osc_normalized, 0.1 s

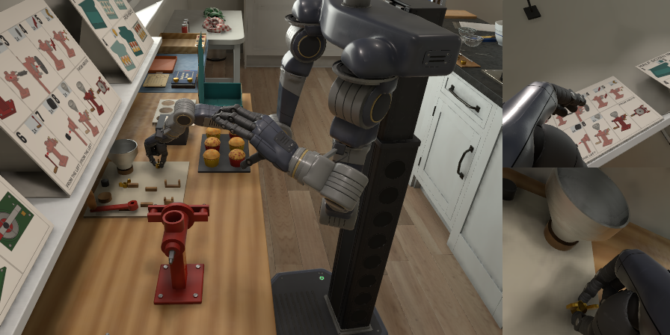R 543 -275 23, 0 1 -100, 83 -56 -1, 2, tips 15 34 124, 16 59 125, 6 44 66, -10 40 59, -21 40 53. L 343 233 382, 71 -58 -40, -34 21 -92, 96, tips 15 12 123, 21 -106 124, 4 -106 125, -13 -107 122, -28 -104 102. Base. Camera 434 959 781, -14 -83 -54, -99 16 2

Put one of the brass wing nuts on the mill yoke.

[0.000, 0.000, 0.000, 0.000, 0.000, 0.000, 1.00, 0.000, 0.000, 0.000, 0.000, 0.000, 0.000, 0.000, 0.000, -0.006, 0.001, 0.006, -0.007, 0.000, 0.000, 0.000, 0.000, 0.000, 0.000, 0.000, 0.000, 0.000, -1.00, 0.000, 0.000, 0.000, 0.000, 0.000, 0.000, 0.000, 0.000, 0.000, 0.000, 0.000, 0.000, 0.000, 0.000, 0.000, 0.000, 0.000, 0.000]
